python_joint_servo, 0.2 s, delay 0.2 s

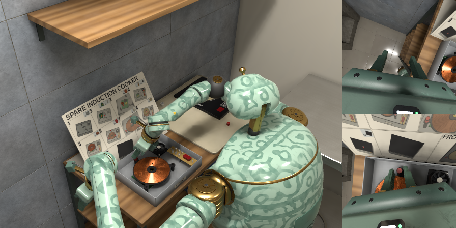R joints 115 -8 -99 84 -129 85 49, 525 151 71, 43 18 -88, 38 -92 0, 24. L joints 100 100 -63 128 -124 111 3, 399 456 158, 37 7 -93, 19 -98 1, 59. Torso joints 221. Base. Camera -297 812 1079, 55 -57 -61, -71 -70 1
right.servo_j([2.002, -0.133, -1.725, 1.462, -2.255, 1.482, 0.857])
right.gripper.move(0.024)
left.servo_j([1.746, 1.751, -1.093, 2.229, -2.173, 1.943, 0.045])
left.gripper.move(0.059)
torso.move(0.221)
base.move(0.000, 0.000, 0.000)

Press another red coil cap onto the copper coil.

right.servo_j([2.072, 0.100, -1.696, 1.741, -2.213, 1.540, 0.874])
right.gripper.move(0.027)
